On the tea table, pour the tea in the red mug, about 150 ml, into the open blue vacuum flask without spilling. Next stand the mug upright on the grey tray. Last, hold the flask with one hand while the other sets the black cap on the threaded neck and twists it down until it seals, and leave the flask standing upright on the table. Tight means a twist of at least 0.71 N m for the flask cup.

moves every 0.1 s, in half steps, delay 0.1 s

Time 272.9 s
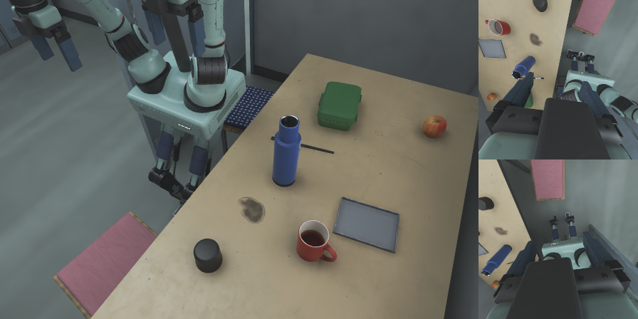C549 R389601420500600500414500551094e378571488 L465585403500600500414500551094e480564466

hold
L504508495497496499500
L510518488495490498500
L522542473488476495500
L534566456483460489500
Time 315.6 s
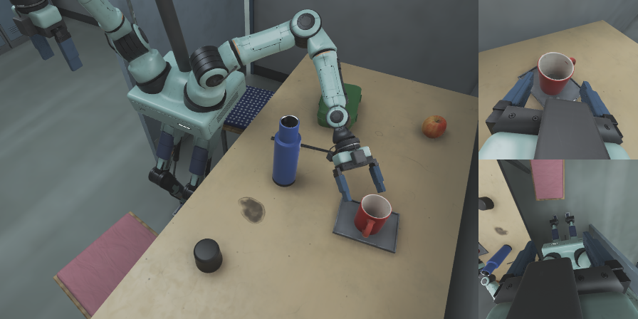C549 R389601420500600500414500552094e378571488 L579684374525550417405498470094e545616483

L458392436522474511500
L457396439522474511500
L459404442521478510500
L459414447517480507500
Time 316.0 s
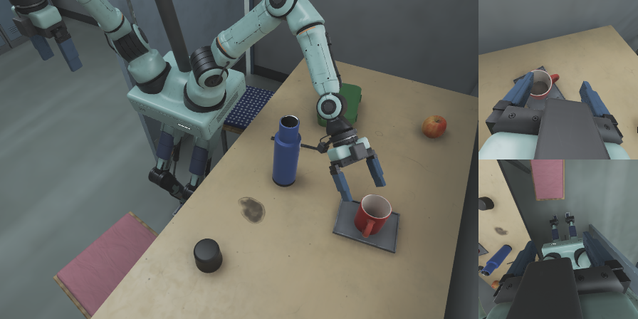C549 R389601420500600500414500551094e378571488 L572666363533563429411496455094e524586459

L464426456514484506500
L467434463512484505500
L467436465513484507500
L454434458514480511500
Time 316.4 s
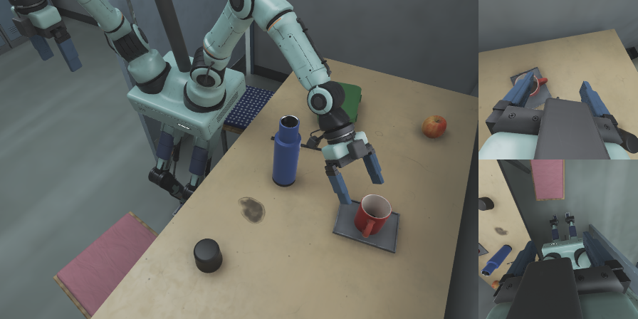C549 R389601420500600500414500551094e378571488 L564652354537571439416497445094e503577443

L441430451517476511500e495506485
L422428443521472514500e512518476
L403430442522470516500e527536461
L382442441521468519500e533552442
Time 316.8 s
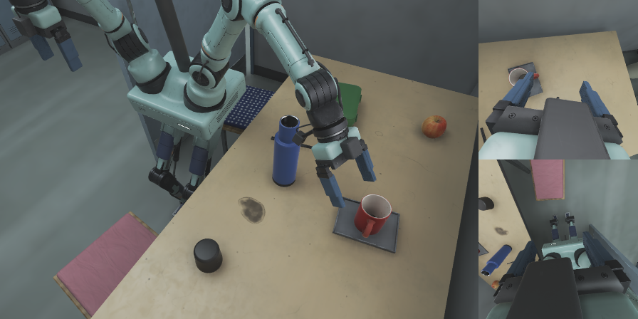C549 R389601420500600500414500551094e378571488 L554639346539579452424498435094e500577440

L369462446519468520500e526566424
L361488456519466520500e508572410
L355514466518466522500e488574407
L353542481517466525500e474566419
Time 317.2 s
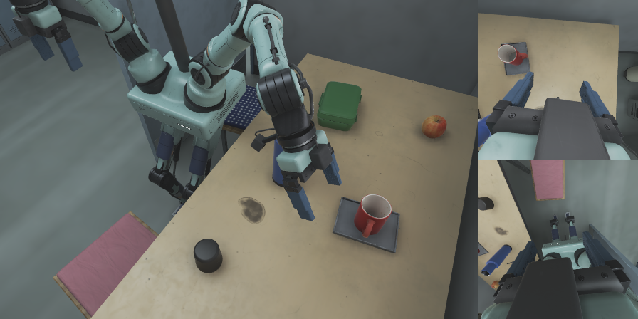C549 R389601420500600500414500551094e378571488 L532631336536588469438498421094e504588428

L357566492515466526500e475558434
L365586504514468527500e483546453
L374600513512468528500
L382610520511470526500
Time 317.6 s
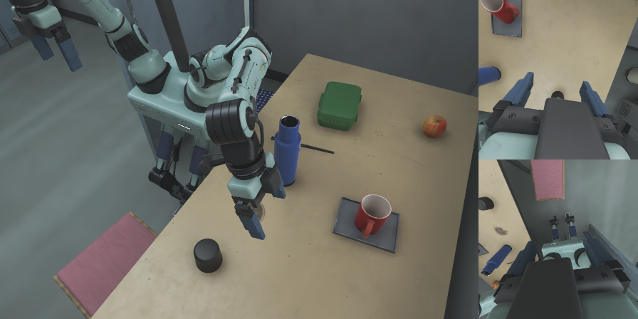C549 R389601420500600500414500551094e378571488 L507641333527595485456498410094e501598415

L388614523509470527500
L392616526508472525500
L395620527509472527500
L404622524507474523500
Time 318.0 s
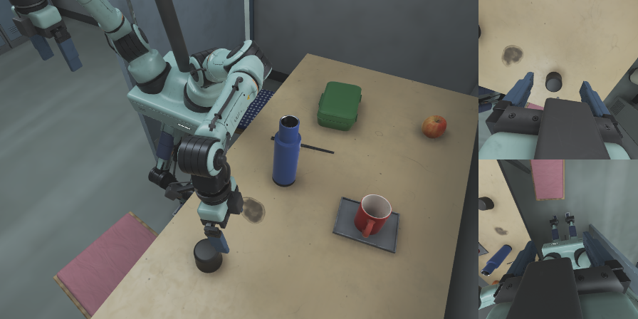C549 R389601420500600500414500551094e378571488 L486661337513599494474498403094e501604412

L421622520506478521500
L446604514505486513500
L472580507
L492546502
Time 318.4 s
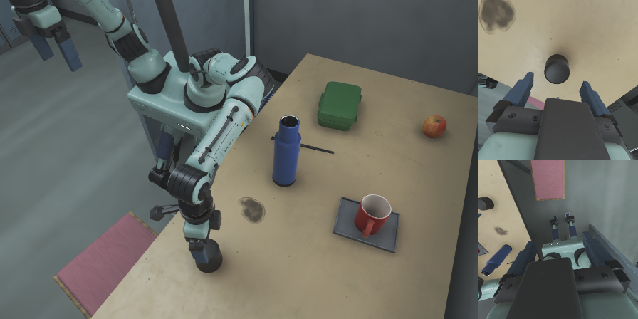C549 R389601420500600500414500551094e378571488 L471682341501600500488500401094e502612408

hold
hold
L500500500
hold
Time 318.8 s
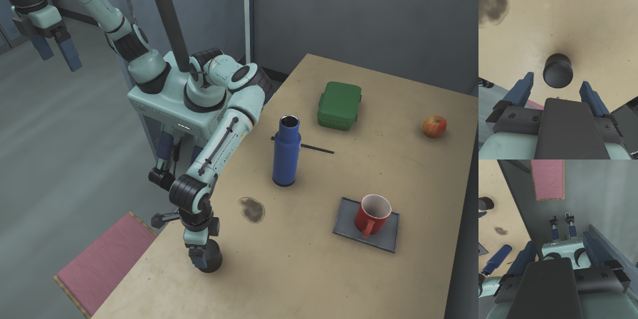C549 R389601420500600500414500551094e378571488 L470688341500600500489500401094e503615407

hold
hold
hold
hold
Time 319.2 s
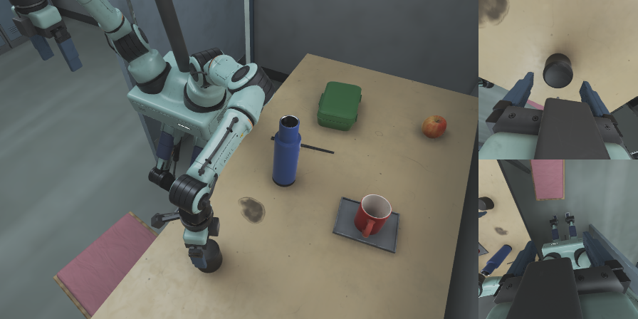C549 R389601420500600500414500551094e378571488 L470688341500600500488500401094e503615407

hold
hold
hold
hold
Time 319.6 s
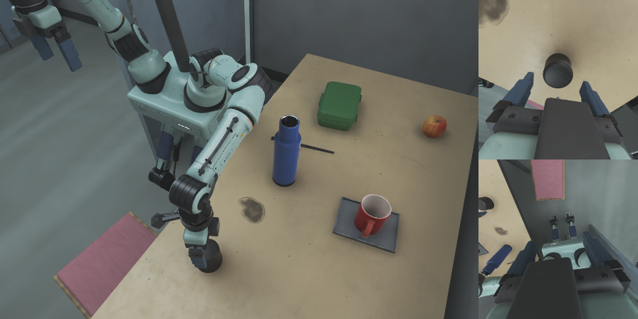C549 R389601420500600500414500551094e378571488 L470688341500600500488500401094e503615407

hold
hold
hold
hold
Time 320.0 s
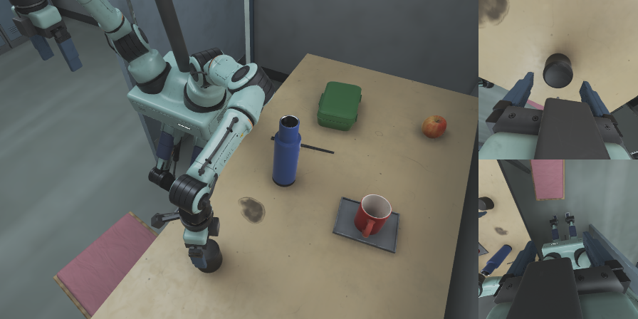C549 R389601420500600500414500551094e378571488 L470688341500600500488500401094e503615407

hold
hold
hold
hold
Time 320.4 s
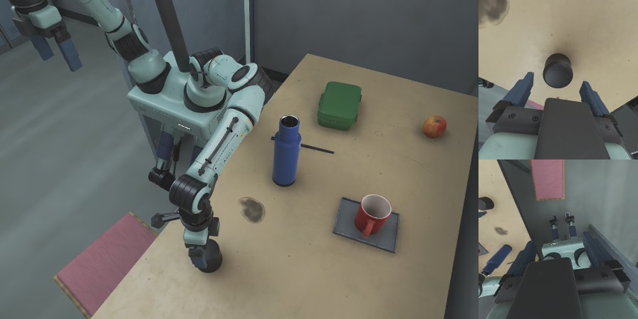C549 R389601420500600500414500551094e378571488 L470688341500600500488500401094e503615407

hold
hold
hold
hold
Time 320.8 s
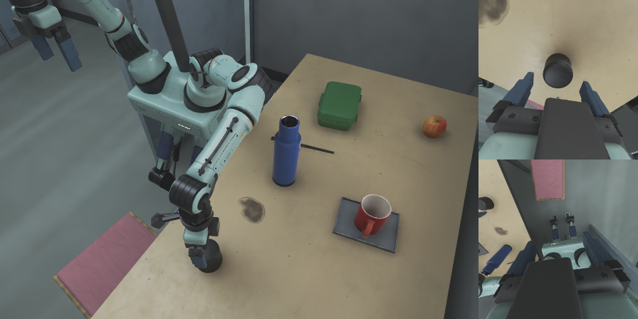C549 R389601420500600500414500551094e378571488 L470688341500600500488500401094e503615407

hold
hold
L500512500
L500526500
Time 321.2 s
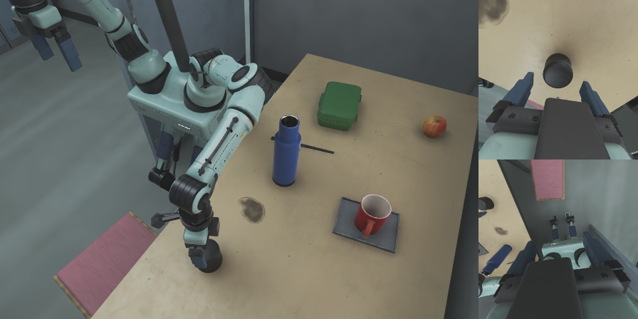C549 R389601420500600500414500551094e378571488 L470688341500600500488500401094e503615407

L500552500e512538492
L499570498
L499578498
L499570498
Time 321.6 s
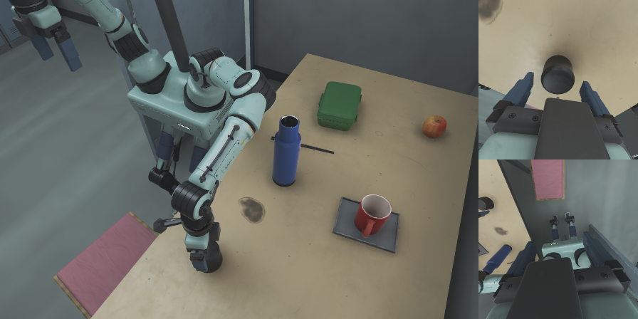C549 R389601420500600500414500551094e378572488 L470696341500600500488500401094e504620405

L500554500
L500540500
L500522500
L500510500
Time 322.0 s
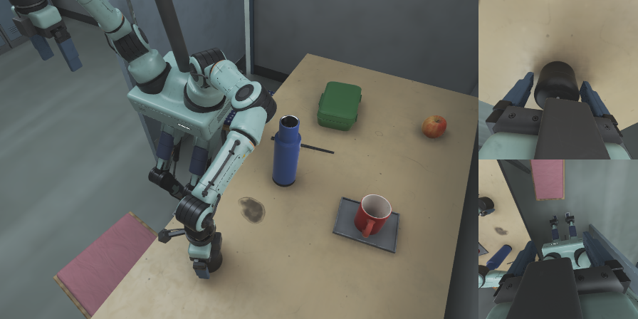C549 R389601420500600500414500551094e378572488 L470706341500600500488500401094e504626404

hold
L500500500500500500460
L500500500500500500460
L500500500500500500460
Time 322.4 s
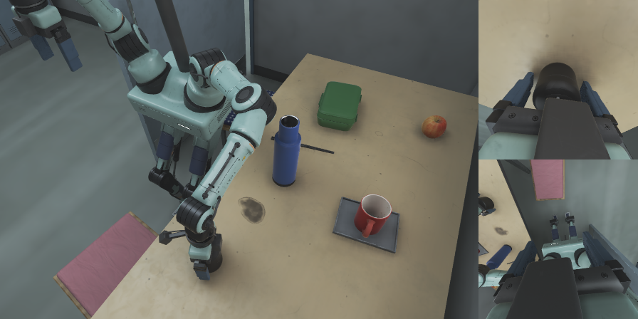C549 R389601420500600500414500551094e378572488 L470708341500600500488500401094e504627403

hold
hold
hold
L500500500500500500460
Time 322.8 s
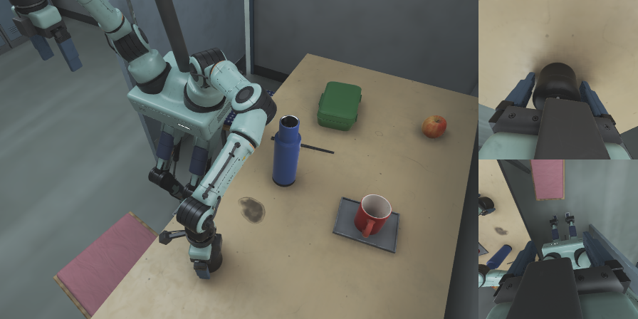C549 R389601420500600500414500551094e378572488 L470708341500600500488500401075e504627403

L500500500500500500490
L500500500500500500490
L500500500500500500490
hold
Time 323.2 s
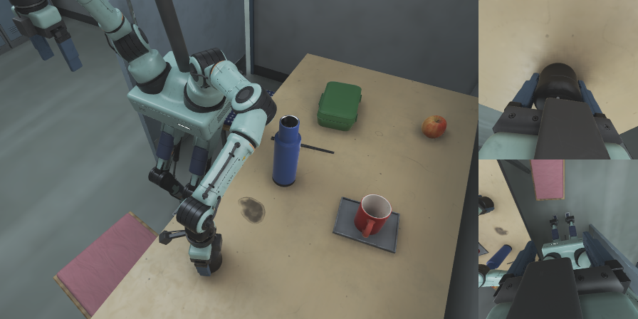C549 R389601420500600500414500551094e378572488 L470708341500600500488500401074e504627403

hold
hold
hold
hold
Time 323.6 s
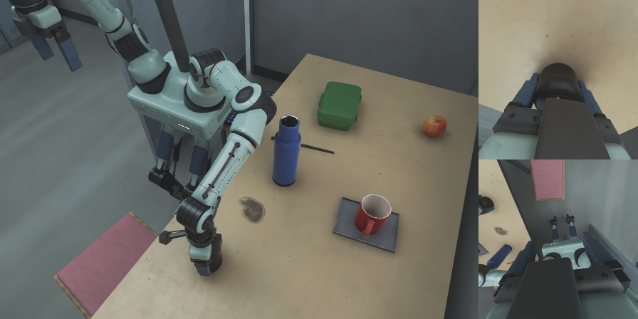C549 R389601420500600500414500551094e378572488 L470708341500600500488500401074e504627403

hold
hold
hold
hold
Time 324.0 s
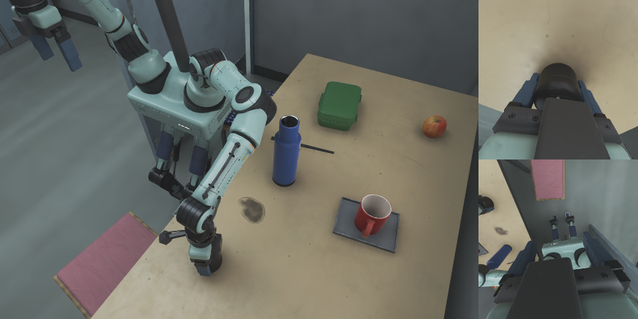C549 R389601420500600500414500551094e378572488 L470708341500600500488500401074e504627403

hold
hold
hold
hold
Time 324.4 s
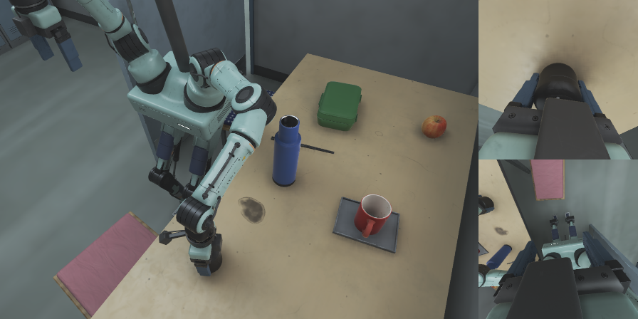C549 R389601420500600500414500551094e378572488 L470708341500600500488500401074e504627403

R502502499 L500496500
R512508496496494497500 L500484500
R528520493489486492500 L501464502500498500500
R554538488479474486500 L505430506500496500500
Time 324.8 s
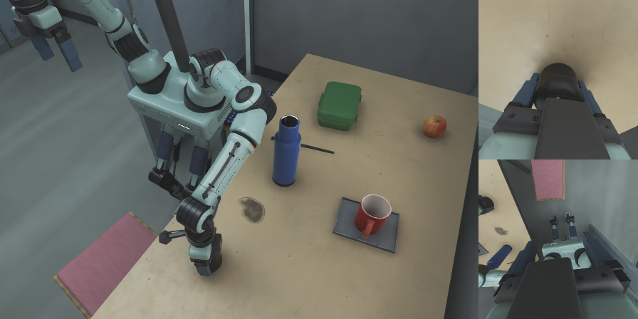C549 R390602420500600500414500551094e378572488 L470707341500600500488500401074e504626403

R579554482469462480500 L513400516500492500500
R599566479462452474500 L525378528500484500500
R609572476459448472500 L537372542500476500500
R613574476458446470500 L543370550501470502500
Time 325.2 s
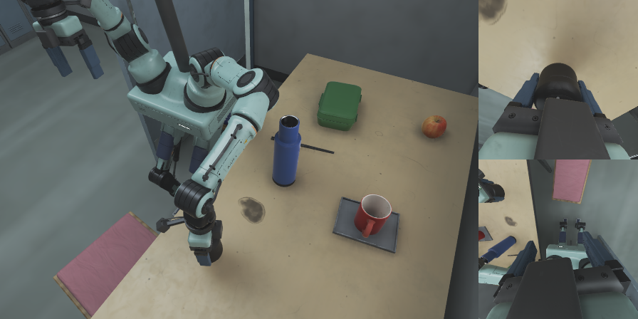C549 R402610417512598485406516531094e375570496 L472692343500600500493500400074e506617408

R613572476457446468500 L545368553501470502500
R614572478457446468500 L547370557503470501500
R614572478457446468500 L548370559502470499500
R615572479458446470500 L552376563502468499500
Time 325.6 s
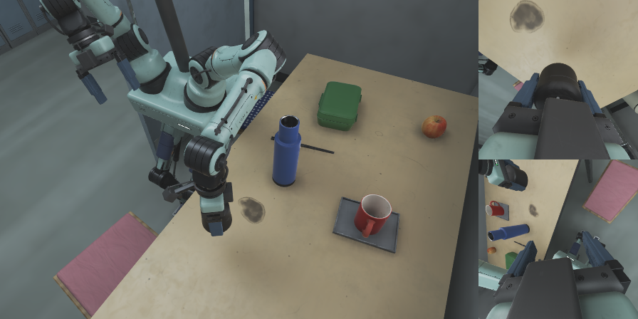C549 R422623413538587470407537492094e372569500 L480668352499600499511500401074e510599420

R611570479458448470500 L556380566500468500500
R601564482461452473500 L557398567500470500500e483424590
R588558484465458475500 L553416565502474499500e489442580
R583554487466460477500 L554430567503474501500e508466572
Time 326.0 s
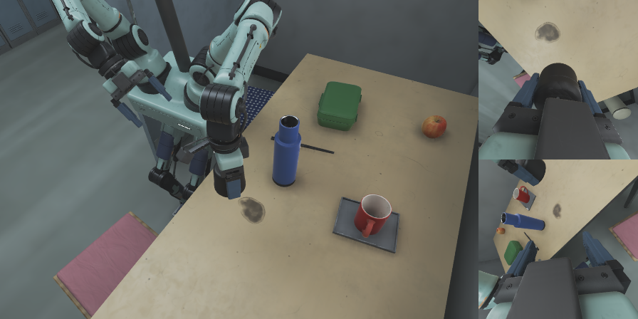C549 R442636409563570466424546454094e370572492 L489647364500600499530499405074e507583437

R588556487466458477500 L562440574503474501500e533484578
R593558488465454475500 L572446584500472500500e557502585
R600560489461452473500 L585454596500470500500e570514597
R604562487459448469500 L592466606500470500500e570520606
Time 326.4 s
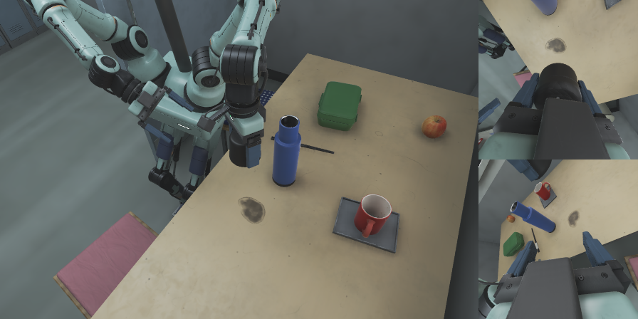C549 R457646407579554472446542428094e363585474 L499636376500600500545500410074e511579450

R606566488457448468500 L598480612500468500500e562524612
R606568488457446468500 L599492615500468500500e552528615
R607570490457446468500 L599508615500468500500e541530616
R607572490457446468500 L598522614500468500500e531532614
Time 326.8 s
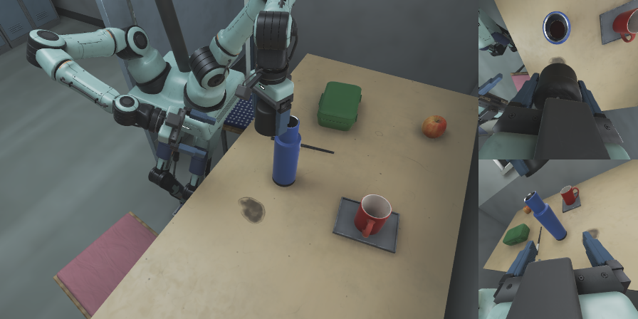C549 R476657406594533489479528406094e361616452 L515632395500600499561500420074e522583470

R610570495461452473500 L593534607500470500500e521532608
R613566501468458476500 L585538600501472502500e513532596
R596548507478474484500 L565534579503478501500e508526572
R572528508489488492500 L546524555502484499500e503520550
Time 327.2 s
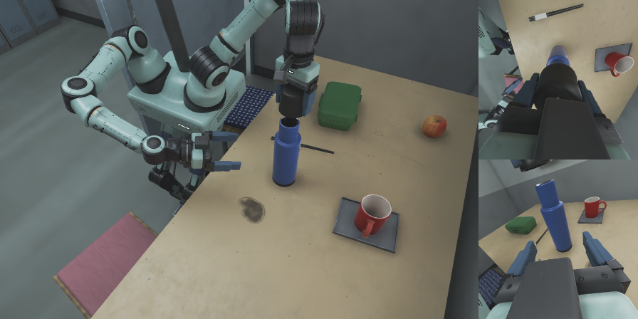C549 R495669405598516514513505401094e379644440 L531636414500600499574500433074e527588489

R537510506 L523512528e501510524
R514502502 Le499504512
hold
hold
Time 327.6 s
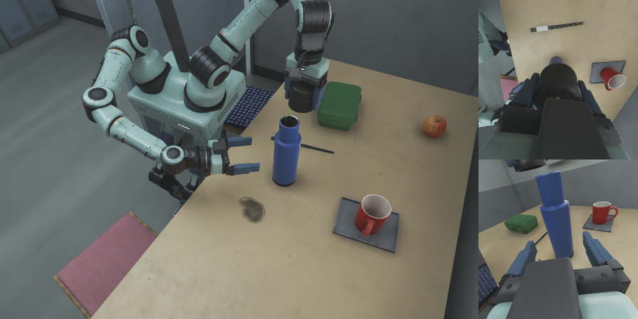C549 R505673406597514518519500402094e389649439 L538640422500600500579500438074e527591495

hold
L500500500
hold
hold
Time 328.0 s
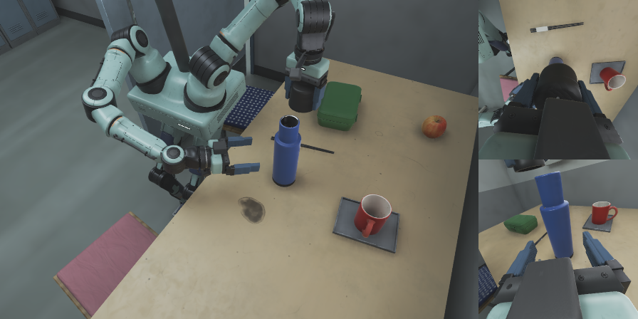C549 R505673406597514518518500402094e388649439 L538640422500600500579500438074e527591495

hold
R510500502
R524502503
R549506509
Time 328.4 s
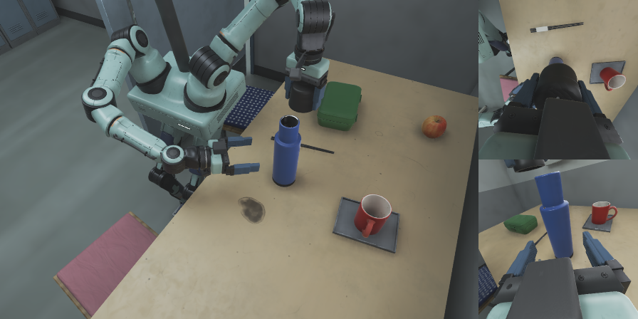C549 R505673406597514518518500402094e389649439 L538640422500600500579500438074e527591495

R570510514
R585512517
R589512515
R582510515
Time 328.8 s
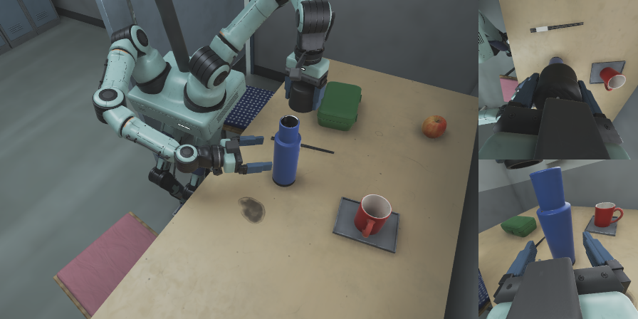C549 R516674408597514518518500402094e398651439 L538640422500600500579500438074e527591495

R569510512
R552508509
R538506508
R521502502
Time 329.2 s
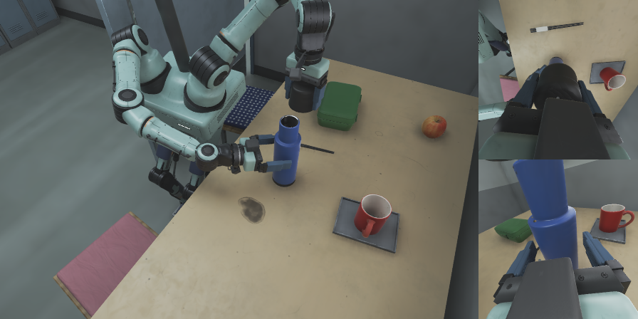C549 R529676410597514518518500402094e410653440 L538640422500600500579500438074e527591495

hold
R502500499
hold
R500500500500500500460
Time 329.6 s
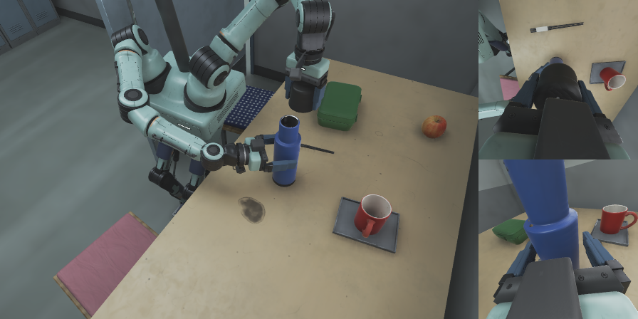C549 R531676410597514518518500402094e413653441 L538640422500600500579500438074e527591495

R500500500500500500460
R500500500500500500460
R499500498500500500490
R499500498500500500490
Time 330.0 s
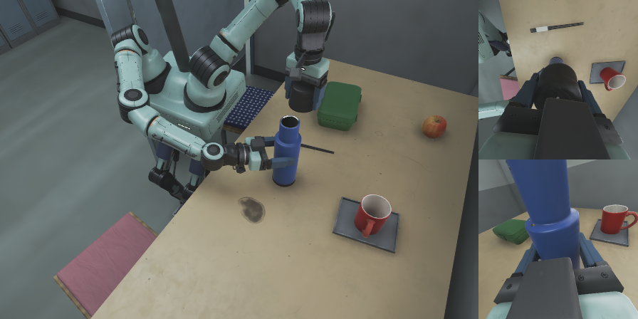C549 R531676411597514518518500402073e413653441 L538640422500600500579500438074e527591495

R500500500500500500490
hold
hold
hold
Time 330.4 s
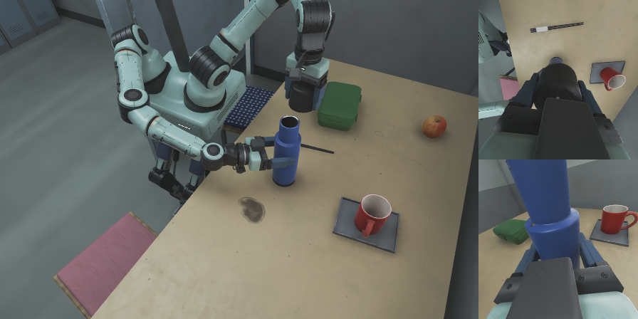C549 R531676411597514518518500402073e413653441 L538640422500600500579500438074e527591495

hold
hold
hold
hold
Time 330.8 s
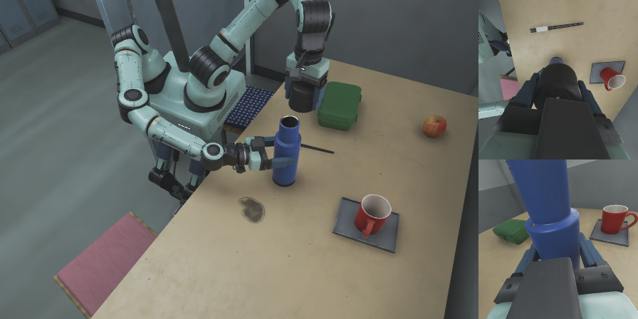C549 R531676411597514518518500402073e413653441 L538640422500600500579500438074e527591495

R502500499
hold
hold
hold
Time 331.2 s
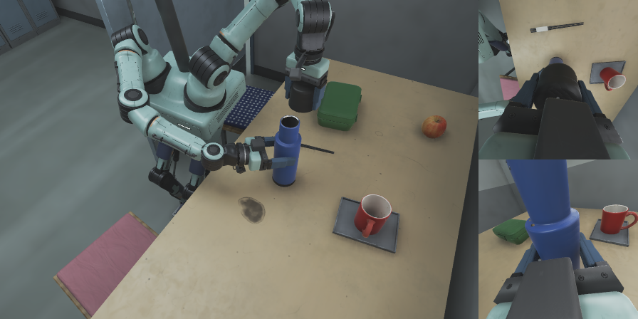C549 R532676411597514518518500402073e413653441 L538640422500600500579500438074e527591495

L492500488
L483502475
L466504452
L456506440e498482447
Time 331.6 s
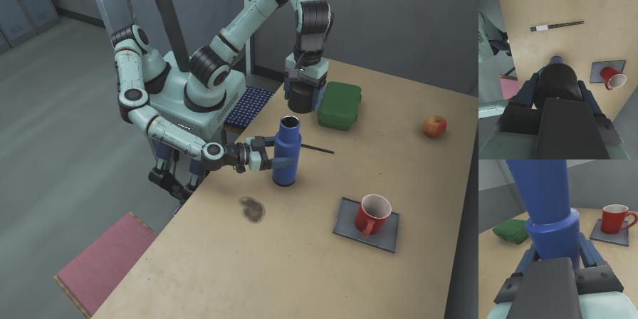C549 R532676411597514518518500402073e413653441 L536640420500600500579500438074e527590494

L457504441e499486449
L467504456498500501500
L481506476
L493510490
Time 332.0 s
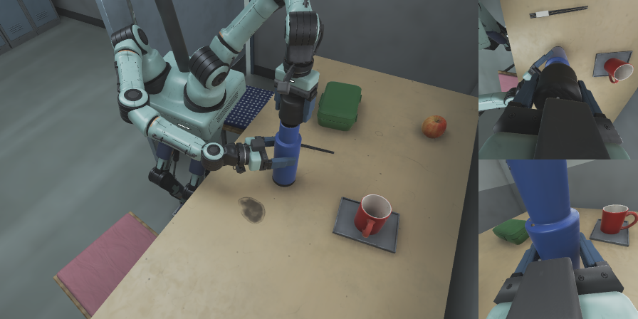C549 R532676411597514518518500402073e413653441 L529641411500600500579500438074e527587485

L499516498
L500522500
L500526500
L500528500
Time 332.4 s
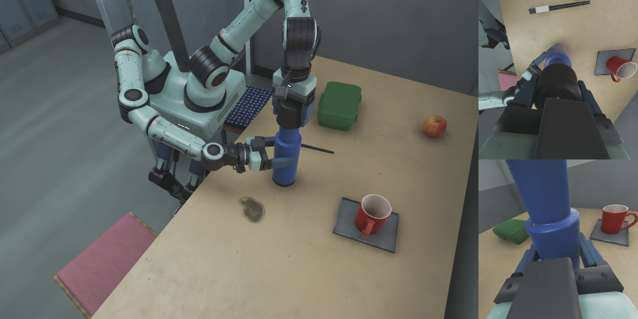C549 R532676411597514518518500402073e413653441 L528643409500600500579500438074e527587484

L500536500e509508500
L500544500e511510499
L500548500e513512498
L500548500
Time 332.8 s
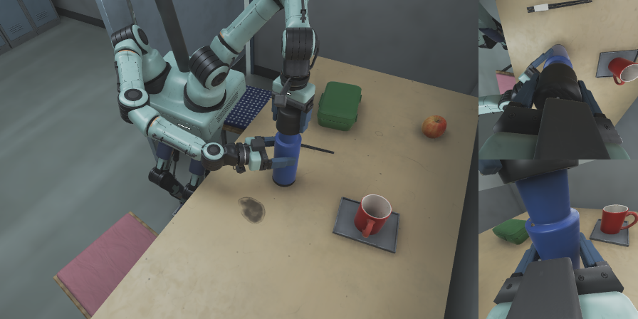C549 R532676411597514518518500402073e413653441 L528649409500600500579500438074e528588484

L500540500
L500530500
L500518500
L502508499500504500500
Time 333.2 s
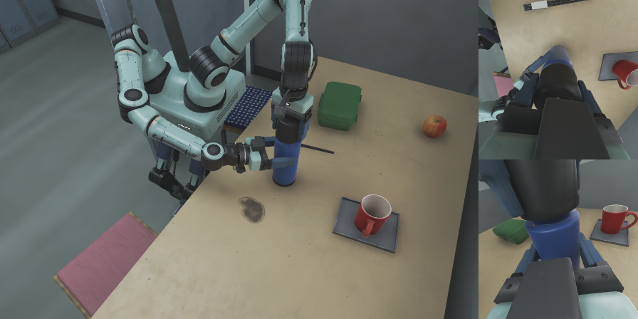C549 R532676411597514518518500402073e413653441 L528657410500600500579500438074e529590484

L502506499500524500500
L502506499500552500500e523528502
L502506499500586500500
L502506499500610500500e543554501
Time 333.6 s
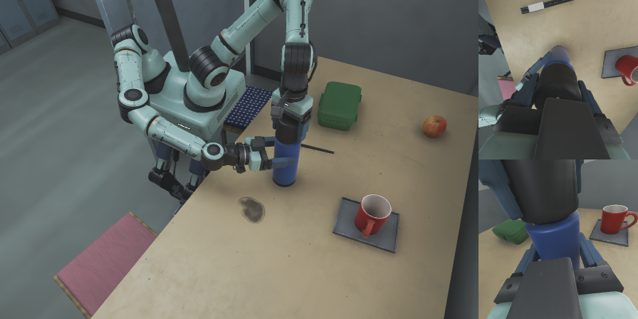C549 R532676411597514518518500402073e413653441 L528657410500600500571500429074e530591484

L502506499500622500500
L501506497500626500500e543562496
L502506499500628500500
L502506499498628501500e537564493
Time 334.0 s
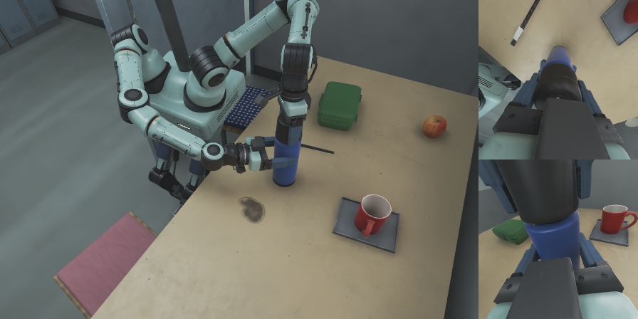C549 R532676411597514518518500402073e413653441 L528657410500600500509500400074e537600484

L502506499498628501500e533560490
L501506497500626500500
L501506497500628500500e517534489
L501504497500628500500e511522499
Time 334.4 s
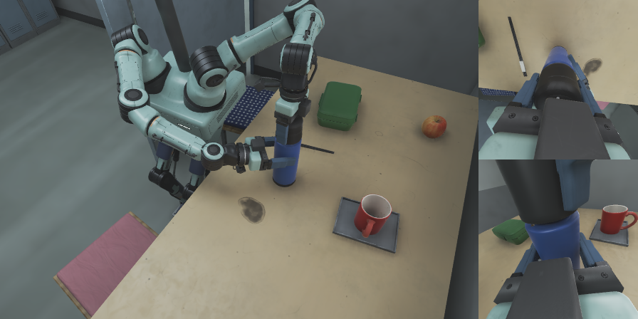C549 R532676411597514518518500402073e413653441 L528657410500600500437500422074e543610482

L502504499498628501500e504510498
L502504499498626501500e501502502
L501504497500626500500e501502502
L499504498500628500500e498496501
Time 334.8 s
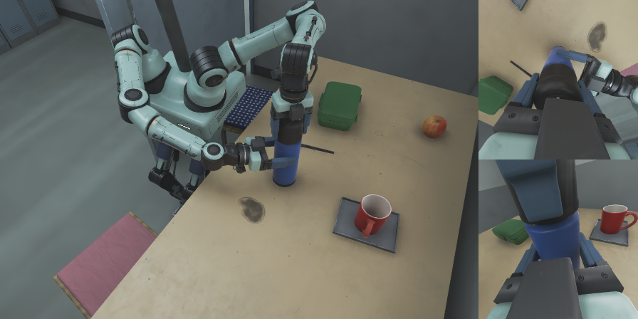C549 R532676411597514518518500402073e413653441 L528657410500600500401500488074e544612481

L501504497500628500500e500500500
L502504499498628501500e500500504
L502504499500628500500e500500500
L499504498499628498500e503506501
